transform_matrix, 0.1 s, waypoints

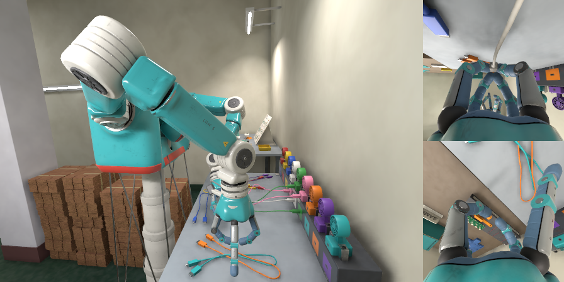R 409 -383 132, -1 0 -100, 100 9 -1, 13, tips 0 -13 111, 90 0 114, 0 13 111, -92 0 112. L 330 -124 54, 23 -67 -71, 51 70 -49, 6, tips 0 13 121, 14 0 121, 0 -6 117, -5 0 117. Base. Camera 466 -827 465, -22 96 -19, 97 22 -5
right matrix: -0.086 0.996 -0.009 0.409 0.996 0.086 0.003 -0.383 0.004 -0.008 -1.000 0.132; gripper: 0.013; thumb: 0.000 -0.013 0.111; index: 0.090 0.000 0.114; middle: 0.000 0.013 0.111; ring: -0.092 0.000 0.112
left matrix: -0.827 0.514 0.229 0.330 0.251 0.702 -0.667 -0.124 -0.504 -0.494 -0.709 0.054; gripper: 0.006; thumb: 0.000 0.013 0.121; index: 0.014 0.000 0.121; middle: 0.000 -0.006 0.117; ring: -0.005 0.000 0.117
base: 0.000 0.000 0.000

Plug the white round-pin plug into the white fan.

right matrix: -0.086 0.996 -0.008 0.409 0.996 0.086 0.003 -0.383 0.004 -0.008 -1.000 0.132; thumb: 0.000 -0.013 0.112; index: 0.094 0.000 0.110; middle: 0.000 0.014 0.111; ring: -0.095 0.000 0.109
left matrix: -0.860 0.363 0.359 0.357 0.078 0.788 -0.610 -0.080 -0.504 -0.497 -0.706 0.084; gripper: 0.000; thumb: 0.000 0.000 0.113; index: -0.008 0.000 0.107; middle: 0.000 0.007 0.109; ring: 0.007 0.000 0.109
